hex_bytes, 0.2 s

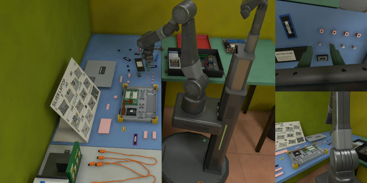R 73 1091 1539, 0 100 -1, 15 -1 -99, 41. Base. Camera 1151, 0 65 76, 100 0 0

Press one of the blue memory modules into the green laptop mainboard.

93D60380D8067F47A19FF800800800
